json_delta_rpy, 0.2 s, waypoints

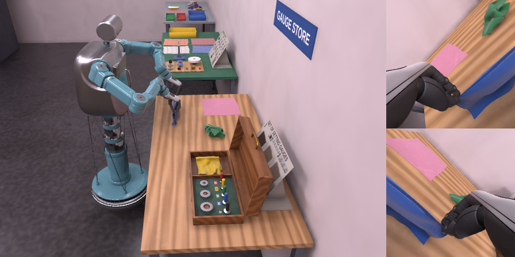R 465 -91 115, 0 0 -100, 100 1 0, 0, tips 14 37 125, 23 49 125, 8 52 126. L 461 142 115, 0 1 -100, -100 -1 0, 0, tips 16 -37 125, 23 -48 125, 5 -45 122. Base. Camera 635 -1941 1143, -2 84 -53, 100 3 0

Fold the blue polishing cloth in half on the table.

{"right": {"position": {"x": 17.0, "y": 1.1, "z": -23.0}, "rotation": {"roll": 0.1, "pitch": -0.2, "yaw": 0.0}, "thumb": {"thumb_x": 3.3, "thumb_y": 24.4, "thumb_z": -9.6}, "index": {"index_x": -2.4, "index_y": -9.4, "index_z": -4.0}, "middle": {"middle_x": -2.0, "middle_y": -10.7, "middle_z": -5.8}}, "left": {"position": {"x": 17.1, "y": 0.0, "z": -23.0}, "rotation": {"roll": -0.1, "pitch": -0.2, "yaw": -0.1}, "thumb": {"thumb_x": 1.4, "thumb_y": -22.6, "thumb_z": -9.2}, "index": {"index_x": -3.1, "index_y": 9.9, "index_z": -5.0}, "middle": {"middle_x": 0.5, "middle_y": 5.6, "middle_z": -3.3}}}
